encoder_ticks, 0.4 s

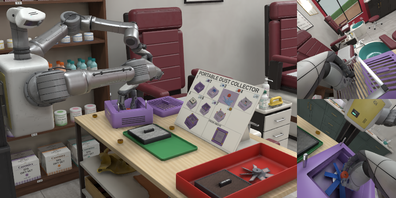R joints 92 13 -94 45 -47 99 50, 573 78 63, 1 -1 -100, -100 6 -1, 19, tips 16 33 134, 26 69 135, 7 68 135, -11 46 60. L joints 108 53 -106 71 -93 60 -117, 780 219 203, 0 0 -100, -94 -34 0, 7, tips 16 -37 134, 25 -60 135, 6 -59 134, -11 -47 60. Torso joints 641. Base. Camera -277 -1427 669, 52 80 -31, 84 -55 -1
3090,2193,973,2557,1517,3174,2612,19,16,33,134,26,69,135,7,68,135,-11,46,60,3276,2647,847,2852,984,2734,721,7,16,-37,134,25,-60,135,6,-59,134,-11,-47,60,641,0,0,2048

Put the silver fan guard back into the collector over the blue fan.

3066,2246,1001,2627,1541,3082,2758,6,16,34,134,26,70,135,7,69,135,-11,45,61,3276,2648,848,2853,985,2734,720,0,10,-57,127,24,-52,132,6,-51,130,-11,-46,60,641,0,0,2048
